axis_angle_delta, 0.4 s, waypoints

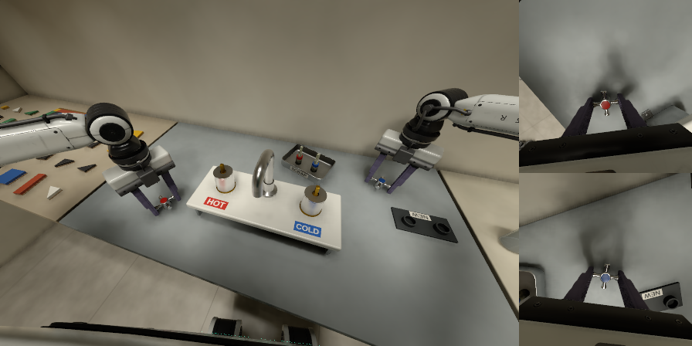R 540 -347 16, 0 0 -100, -61 -79 0, 57. L 409 303 16, 0 0 -100, 79 -61 0, 57. Base. Camera 150 7 443, 69 6 -73, 9 -100 0

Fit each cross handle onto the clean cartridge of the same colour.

right position: -4.3 7.4 9.4; rotation: -0.02 0.01 1.00 9.0; gripper: 4.4
left position: 1.0 -5.0 9.0; rotation: -0.02 0.02 1.00 9.2; gripper: 4.3
base: 0.0 0.0 0.0
